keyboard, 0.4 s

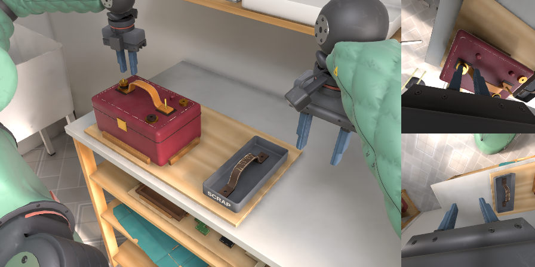R 192 396 451, 0 100 0, -77 0 64, 50. L -213 506 932, 0 100 0, 91 0 -42, 25. Camera 708, -1 63 78, 100 1 0

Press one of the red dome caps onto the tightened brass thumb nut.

R> d1 L> d26 f20 w13 q15
